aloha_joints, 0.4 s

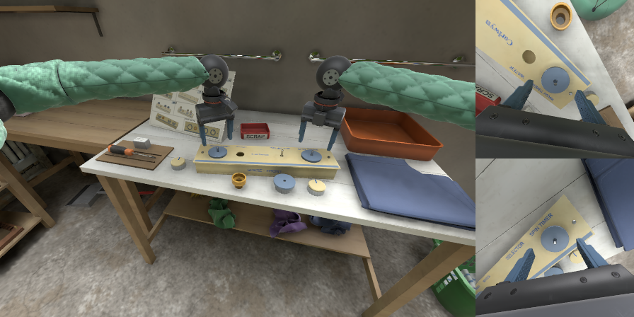R joints 97 50 -86 113 98 -97 -87, 708 -205 113, -1 0 -100, -50 -87 0, 82. L joints 104 41 -95 111 101 -91 -80, 707 119 113, 0 0 -100, -50 86 0, 82. Torso joints 444. Base. Camera 149 6 439, 81 6 -59, 8 -100 0
[1.817, 0.724, -1.652, 1.943, 1.762, -1.580, -1.402, 0.75, 1.698, 0.868, -1.505, 1.964, 1.706, -1.687, -1.515, 0.75, 0.444, 0.000, 0.000, 0.000]

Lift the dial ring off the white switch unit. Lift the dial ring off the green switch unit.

[1.800, 0.729, -1.658, 1.951, 1.744, -1.567, -1.400, 0.75, 1.681, 0.871, -1.510, 1.971, 1.689, -1.675, -1.512, 0.75, 0.444, 0.000, 0.000, 0.000]
